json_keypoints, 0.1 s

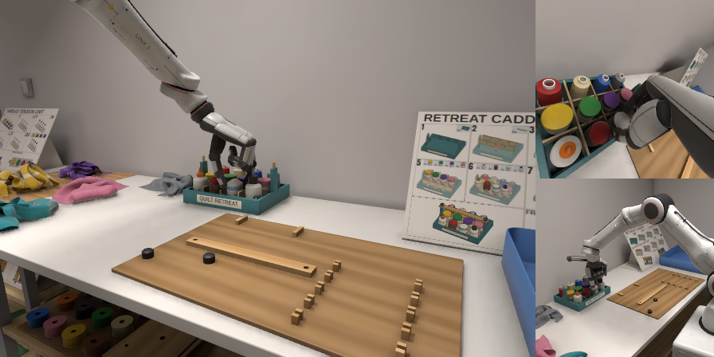R 780 -133 77, 0 2 -100, 54 -84 -1, 23, tips 21 35 176, 22 96 178, 9 64 89, -14 61 80, -31 60 72. Base. Camera -17 -573 298, 89 38 -23, 39 -92 -1
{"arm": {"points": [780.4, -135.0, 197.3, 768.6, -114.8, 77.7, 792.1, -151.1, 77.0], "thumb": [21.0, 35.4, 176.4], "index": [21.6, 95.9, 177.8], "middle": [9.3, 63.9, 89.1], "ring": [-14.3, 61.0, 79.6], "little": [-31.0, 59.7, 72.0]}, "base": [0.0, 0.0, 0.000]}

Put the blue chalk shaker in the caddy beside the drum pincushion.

{"arm": {"points": [780.7, -133.7, 195.5, 773.2, -120.0, 75.7, 788.4, -143.6, 75.4], "thumb": [22.2, 48.9, 173.4], "index": [23.2, 82.7, 174.7], "middle": [9.4, 63.5, 89.0], "ring": [-14.6, 60.8, 79.6], "little": [-30.3, 59.3, 72.5]}, "base": [-0.1, -0.2, 0.000]}
